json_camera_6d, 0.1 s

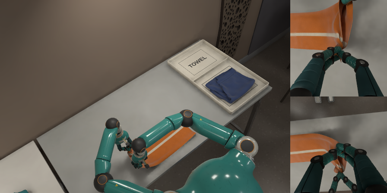R -28 372 1565, 1 57 82, -81 49 -33, 0, tips 0 0 143, 12 2 145, -12 4 147. L -101 299 1638, 29 65 70, -78 59 -22, 0, tips 0 7 146, 12 -1 147, -12 -1 147. Base. Camera 2367, -7 -63 -77
{"right": {"position": [-0.028, 0.372, 1.565], "rotation": [0.585, 0.661, -0.471, -0.811, 0.485, -0.327], "gripper": 0.000, "thumb": [0.000, 0.000, 0.143], "index": [0.012, 0.002, 0.145], "middle": [-0.012, 0.004, 0.147]}, "left": {"position": [-0.101, 0.299, 1.638], "rotation": [0.554, 0.482, -0.679, -0.779, 0.587, -0.220], "gripper": 0.000, "thumb": [0.000, 0.007, 0.146], "index": [0.012, -0.001, 0.147], "middle": [-0.012, -0.001, 0.147]}, "base": [0.000, 0.000, 0.000]}

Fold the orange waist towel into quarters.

{"right": {"position": [-0.015, 0.357, 1.562], "rotation": [0.581, 0.665, -0.469, -0.814, 0.481, -0.325], "gripper": 0.000, "thumb": [0.000, 0.006, 0.140], "index": [0.012, -0.004, 0.143], "middle": [-0.012, -0.004, 0.143]}, "left": {"position": [-0.090, 0.283, 1.635], "rotation": [0.553, 0.483, -0.679, -0.785, 0.575, -0.230], "gripper": 0.000, "thumb": [0.000, -0.020, 0.129], "index": [0.012, 0.020, 0.134], "middle": [-0.012, 0.020, 0.134]}, "base": [0.000, 0.000, 0.000]}
